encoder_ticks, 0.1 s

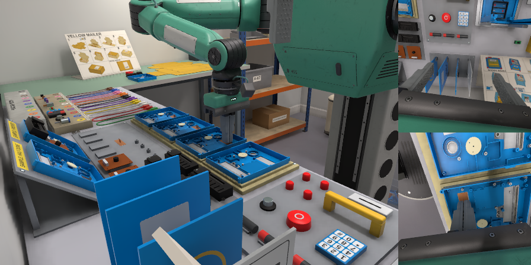R joints 93 24 -108 127 -98 75 7, 381 -47 18, 0 -1 -100, 99 12 0, 0. L joints 115 61 -94 101 -74 105 -138, 545 366 293, 0 0 -100, 0 100 0, 110. Torso joints 562. Camera 755 533 307, -42 -83 -37, -88 47 -5
3106,2326,820,3498,930,2906,2127,0,3361,2738,974,3197,1204,3242,478,110,562

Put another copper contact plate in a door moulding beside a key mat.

3106,2327,820,3497,930,2906,2125,13,3361,2738,974,3197,1204,3242,478,110,562
